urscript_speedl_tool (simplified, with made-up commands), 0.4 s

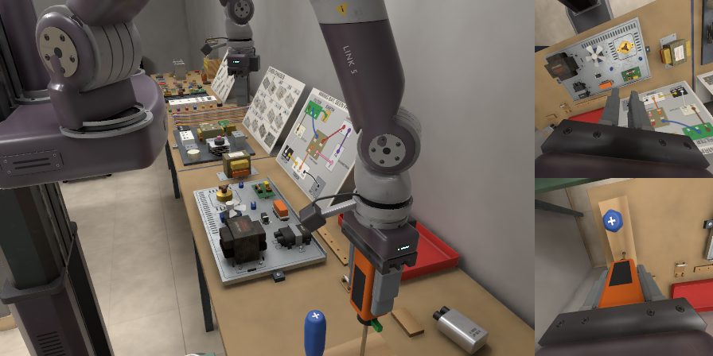R 132 377 395, 0 100 0, -34 0 94, 46. L -71 264 991, 0 100 0, 19 0 98, 19. Base. Camera 568, -1 45 89, 100 3 0

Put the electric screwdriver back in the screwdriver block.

right: speedl(in_tool([0.001, -0.001, 0.094, 0.00, 0.00, 0.00]), a=5)
right: rq_move(157)
left: speedl(in_tool([0.001, 0.000, 0.000, 0.00, 0.00, 0.00]), a=5)
left: rq_move(203)
set_base([0.000, 0.000, 0.000])
